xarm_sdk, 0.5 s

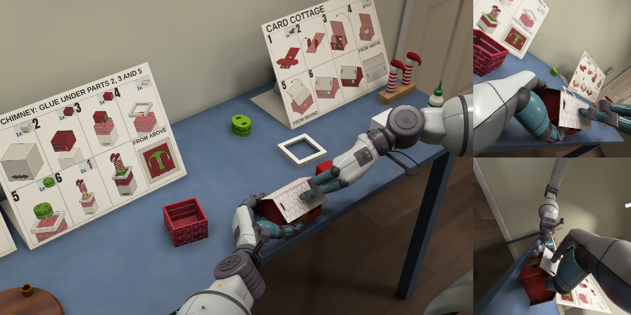R 677 -106 84, 53 48 -70, -32 88 36, 22, tips 21 28 153, 22 88 155, 9 54 91. L 702 -35 31, 2 -95 -30, -100 -2 0, 83, tips 21 -9 153, 30 -114 155, 6 -111 155. Base. Camera -2 645 1021, 60 -47 -64, -61 -79 0
right.set_servo_cartesian([677.0, -105.8, 83.5, 152.8, 38.1, -177.7])
right.set_gripper_position(161)
right.move_thumb(21.3, 28.2, 153.0)
right.move_index(22.1, 88.4, 154.6)
right.move_middle(8.8, 53.7, 91.0)
left.set_servo_cartesian([702.0, -34.6, 31.0, -179.9, -72.4, -88.9])
left.set_gripper_position(592)
left.move_thumb(21.5, -9.1, 153.4)
left.move_index(30.0, -113.9, 154.9)
left.move_middle(5.9, -110.8, 154.6)
base.move(0.0, 0.0, 0.0)

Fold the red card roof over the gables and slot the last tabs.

right.set_servo_cartesian([677.4, -105.8, 83.1, 152.9, 38.1, -177.7])
right.set_gripper_position(150)
right.move_thumb(21.4, 29.0, 152.8)
right.move_index(22.3, 86.6, 154.0)
right.move_middle(8.8, 53.8, 91.2)
left.set_servo_cartesian([702.0, -34.5, 30.8, -179.9, -72.4, -88.8])
left.set_gripper_position(449)
left.move_thumb(21.6, -19.5, 153.3)
left.move_index(29.3, -103.2, 154.6)
left.move_middle(5.9, -108.5, 154.4)
base.move(0.1, -0.1, 0.0)
